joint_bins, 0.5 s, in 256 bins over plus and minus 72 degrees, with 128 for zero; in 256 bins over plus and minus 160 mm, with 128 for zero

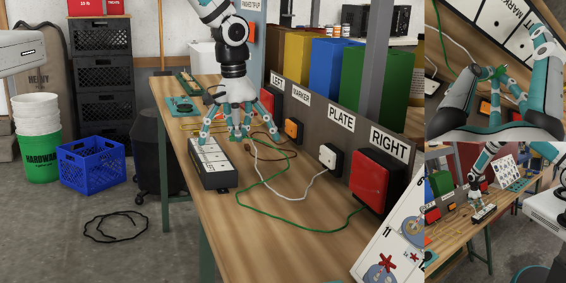R joints -26 53 88 -1 33 -65, 613 273 75, 9 3 -100, -4 100 3, 10, tips 0 -12 146, 89 -29 145, 8 11 146, -7 11 146, -89 -29 145. Torso joints 846. Base. Camera 690 -724 413, -13 93 -34, 99 14 0

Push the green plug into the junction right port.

128 131 127 128 126 128 0 128 129 127 128 128 128 127 127 126 129 127 127 128 128 128 128 128 128 128
